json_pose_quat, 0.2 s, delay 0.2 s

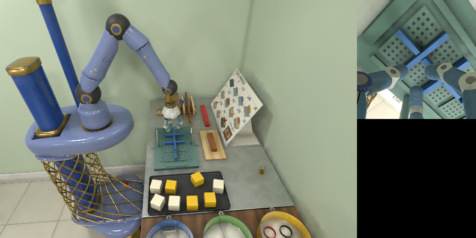R 438 -1 98, 0 6 -100, 31 -95 -6, 24, tips 0 -20 147, 17 10 147, -17 10 147. Base. Camera 420 -879 817, 5 80 -60, 100 -8 -2
{"arm": {"position": [0.438, -0.001, 0.098], "rotation": [0.029, -0.987, -0.155, -0.007], "gripper": 0.024, "thumb": [0.000, -0.020, 0.147], "index": [0.017, 0.010, 0.147], "middle": [-0.017, 0.010, 0.147]}, "base": [0.000, 0.000, 0.000]}

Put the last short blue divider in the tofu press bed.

{"arm": {"position": [0.445, 0.109, 0.098], "rotation": [0.008, -0.931, -0.364, -0.022]}}
